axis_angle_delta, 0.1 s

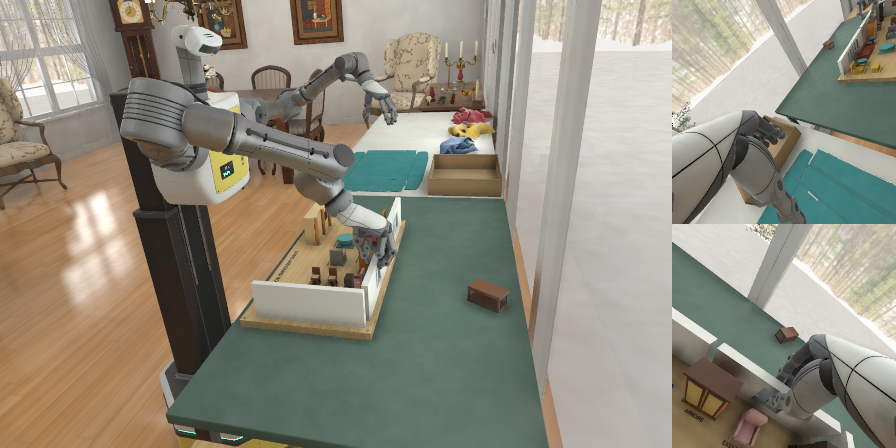R 610 -308 98, 3 0 -100, 100 0 3, 8, tips 16 37 133, 25 62 135, 7 62 135, -11 47 60. L 473 540 236, 0 0 -100, -87 50 0, 104, tips 9 10 133, 25 -112 135, 7 -113 135, -11 -113 131. Base. Camera 786 -1186 596, -26 87 -41, 97 25 -8

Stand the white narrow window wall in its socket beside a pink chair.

right position: 0.0 0.1 -0.1; gripper: 0.0; thumb: 0.0 0.0 -0.1; index: -0.1 0.0 0.0; middle: 0.0 0.1 0.0; ring: 0.0 0.0 0.0
left position: 0.0 0.0 0.0; thumb: 0.0 0.0 0.0
base: 0.0 0.0 0.0
